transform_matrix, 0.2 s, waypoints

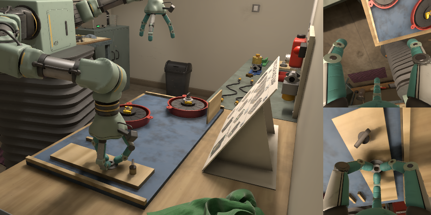R 515 -514 32, 0 0 -100, -87 -50 0, 18, tips 0 -18 132, 14 8 132, -14 8 132. L 491 107 289, 0 0 -100, 0 -100 0, 142, tips 0 82 147, 71 -41 147, -71 -41 147. Base. Camera 767 -1119 452, -18 91 -37, 98 20 3
right matrix: 0.495 -0.869 -0.002 0.515 -0.869 -0.495 -0.002 -0.514 0.001 0.003 -1.000 0.032; gripper: 0.018; thumb: 0.000 -0.018 0.132; index: 0.014 0.008 0.132; middle: -0.014 0.008 0.132
left matrix: 1.000 0.002 -0.001 0.491 0.002 -1.000 0.000 0.107 -0.001 0.000 -1.000 0.289; gripper: 0.142; thumb: 0.000 0.082 0.147; index: 0.071 -0.041 0.147; middle: -0.071 -0.041 0.147
base: 0.000 0.000 0.000

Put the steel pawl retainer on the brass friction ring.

right matrix: 0.495 -0.869 -0.002 0.514 -0.869 -0.495 -0.002 -0.506 0.000 0.003 -1.000 0.050; gripper: 0.003; thumb: 0.000 -0.011 0.128; index: 0.004 0.003 0.125; middle: -0.005 0.003 0.126
left matrix: 1.000 0.002 -0.002 0.491 0.002 -1.000 -0.001 0.107 -0.002 0.001 -1.000 0.289
